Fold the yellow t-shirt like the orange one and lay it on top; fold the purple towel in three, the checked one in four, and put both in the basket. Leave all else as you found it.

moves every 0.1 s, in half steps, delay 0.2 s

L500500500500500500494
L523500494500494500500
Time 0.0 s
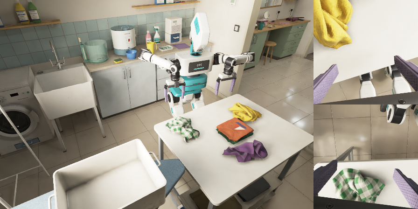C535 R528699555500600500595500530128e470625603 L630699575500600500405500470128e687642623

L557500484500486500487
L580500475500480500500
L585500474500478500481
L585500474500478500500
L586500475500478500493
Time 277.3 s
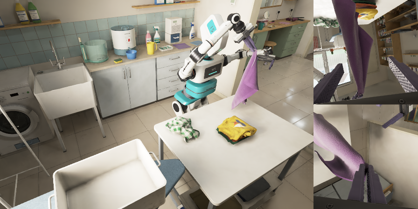C535 R660606559567574497573435523006e562607548 L706654600445517418583500444103e709670715

R500496503523518496500
R500498500523520496500
R500498500523518496500
R500498503523518496500
R500498503523518496500e485500497
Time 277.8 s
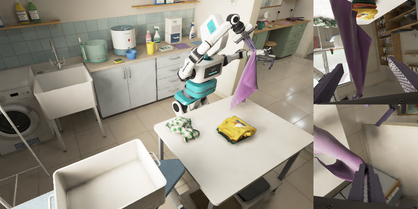C535 R660605560569573500573431501006e561608547 L706654600445517418583500444103e709670715

R498498501525520495500
R498496501525520495500
R500498500523518496500
R500496500523518496500
R498498501523518496500
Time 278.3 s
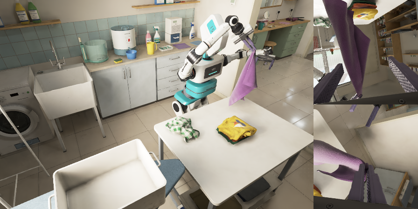C535 R660605560572569504567431473006e557608546 L706654600445517418583500444103e709670715

R500498503523518496500
R500498500523518496500
R500496500525518495500
R498496501525518495500
R498496501523520496500
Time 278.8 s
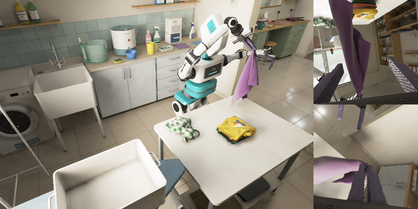C535 R660604560575566506559437450006e554609544 L706654600445517418583500444103e709670715

R498498501523520496500
R501498502523518496500
R500498500523518496500
R500496500523518496500
R498496501523518496500
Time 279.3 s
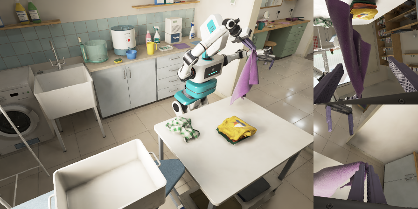C535 R660603561579562506545450426006e551610543 L706654600445517418583500444103e709670715

R498498501524516498500
R498500501527514498500
R498500501528512500500
R498498501527512501500
R500498503527512501500e490498503
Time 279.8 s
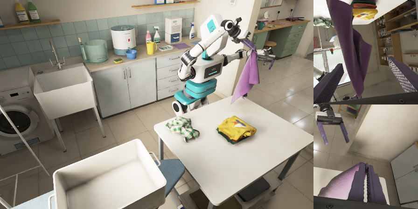C535 R660603561581558508531469410006e548610543 L706654600445517418583500444103e709670715

R500500503527514498500
R498498504527514498500
R497498503527512501500
R500498503527512501500
R501500502527512501500
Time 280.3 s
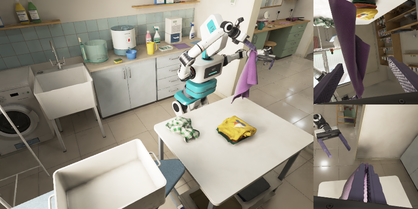C535 R659603562582555513519493402006e545611543 L706654600445517418583500444103e709670715

R498500501528512500500
R498498501527512498500
R498498501526512499500
R498498504527512501500
R498498504528512500500
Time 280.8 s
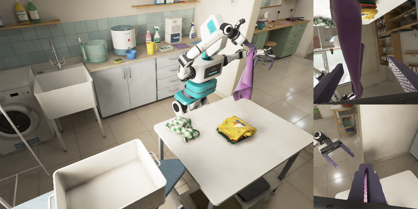C535 R659602562584552517508519402006e543612542 L706654600445517418583500444103e709670715

R498498501528514500500
R500498500527514501500
R500498503526512499500
R500498503526512499500
R497498500528512500500
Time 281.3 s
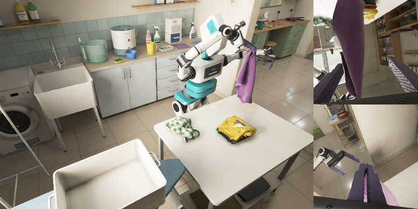C535 R659602563586547519496543410006e540613541 L706654600445517418583500444103e709670715

R498498501528512500500
R500498500526512499500
hold
R498500501506502501500
hold
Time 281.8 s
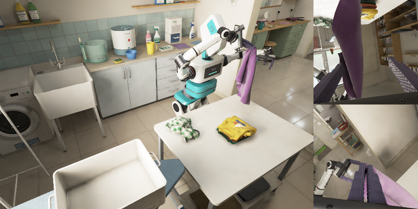C535 R659602563588543520488562423006e537614541 L706654600445517418583500444103e709670715

R500500500
hold
hold
hold
hold
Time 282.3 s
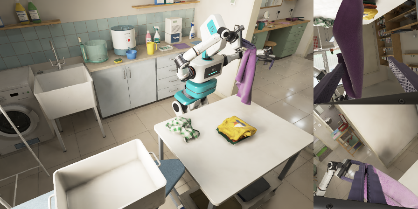C535 R659602563588542521487564425006e537614541 L706654600445517418583500444103e709670715

hold
hold
hold
hold
hold
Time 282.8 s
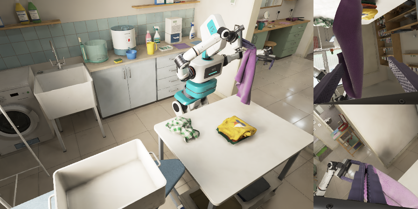C535 R659602563588542521487564424006e537614541 L706654600445517418583500444103e709670715

hold
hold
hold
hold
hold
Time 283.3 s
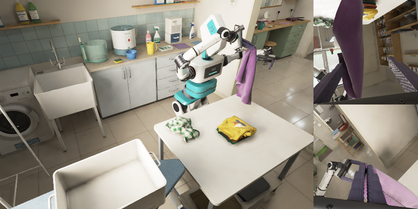C535 R659602563588542521487564424006e537614541 L706654600445517418583500444103e709670715

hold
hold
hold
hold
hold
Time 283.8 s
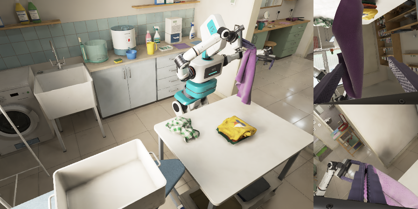C535 R659602563588542521487564424006e537614541 L706654600445517418583500444103e709670715

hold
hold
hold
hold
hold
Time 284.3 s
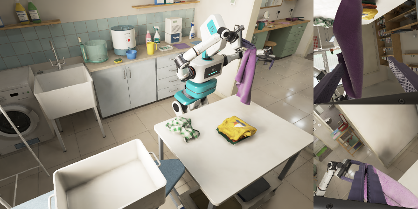C535 R659602563588542521487564424006e537614541 L706654600445517418583500444103e709670715

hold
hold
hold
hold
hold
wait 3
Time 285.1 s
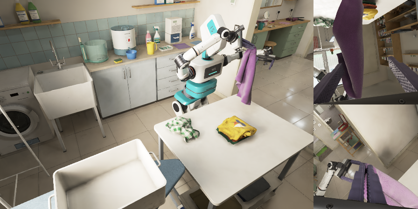C535 R659602563588542521487564424006e537614541 L706654600445517418583500444103e709670715

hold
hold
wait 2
L467500488500504500490
L435502476498510501480
L420502470498512501500
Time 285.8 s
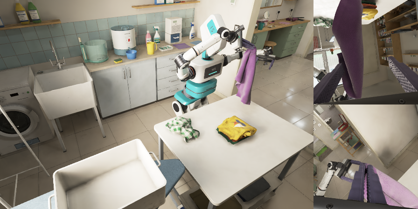C535 R659602563588542521487564424006e537614541 L706654600445517418583500444103e709670715

L422502472498512501470
L423500473498512501500
L423502473498512501460
L424502472498512501500
L423502473498514501460
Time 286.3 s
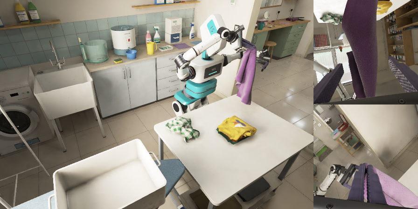C535 R659602563588542521487564424006e537614541 L687654593436516424577500436103e711668712

L423502473498514501466
L424502472500512500478
L426500473498512501500
L430500475498510501500e518474459
L456502485498506501500
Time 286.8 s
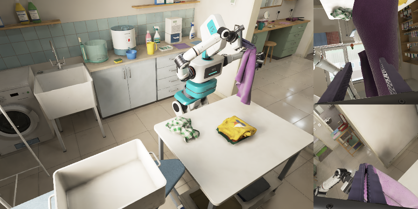C535 R659602563588542521487564424006e537614541 L666655585428515433568500427063e717663703

L485500497500502500500
hold
hold
L502500499
hold
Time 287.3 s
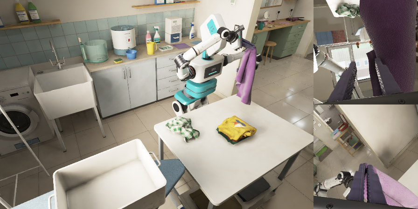C535 R659602563588542521487564424006e537614541 L656655582424514436564500423042e720660697

hold
hold
hold
hold
hold
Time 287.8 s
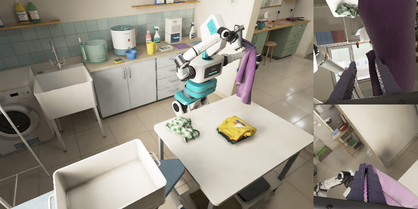C535 R659602563588542521487564424006e537614541 L656655582424514436564500423042e720660697

hold
hold
hold
hold
hold
hold
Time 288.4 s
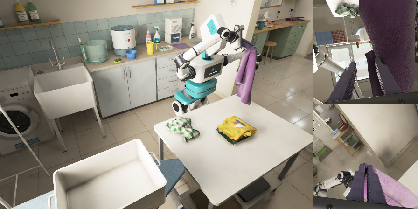C535 R659602563588542521487564424006e537614541 L656655582424514436564500423042e720660697

hold
hold
hold
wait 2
L491502492500500500494
L482506484500500500488
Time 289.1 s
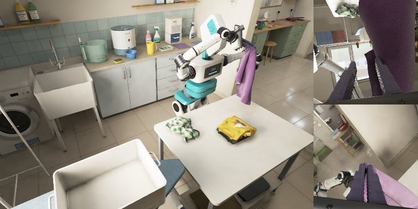C535 R659602563588542521487564424006e537614541 L656655582424514436564500423042e720660697

L479508481
L480506483
L479504481
L478504480
L476504478
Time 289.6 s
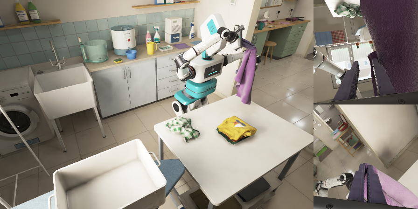C535 R659602563588542521487564424006e537614541 L651656578424514436564500423030e721658693

L476504478
L476504481e504484471
L477504482e504486473
L485502489e503490485
hold
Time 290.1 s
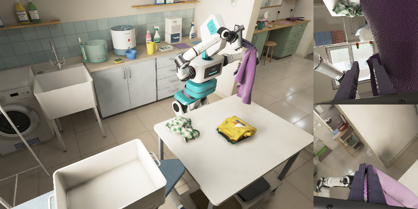C535 R659602563588542521487564424006e537614541 L645657572424514436564500423030e723655685

hold
hold
hold
hold
hold
